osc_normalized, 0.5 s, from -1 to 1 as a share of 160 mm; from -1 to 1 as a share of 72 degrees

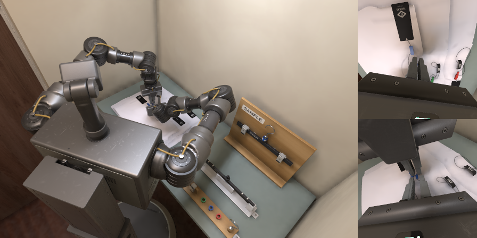R 540 48 50, 63 52 -57, 63 -78 0, 14. L 563 66 61, 0 0 -100, 63 -78 0, 5. Base. Camera -264 -347 1005, 61 18 -77, 32 -95 3

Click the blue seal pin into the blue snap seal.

[0.001, 0.000, -0.006, 0.000, 0.000, 0.000, 1.00, -0.002, 0.000, -0.001, 0.000, 0.000, 0.000, 1.00, 0.000, 0.000, 0.000]
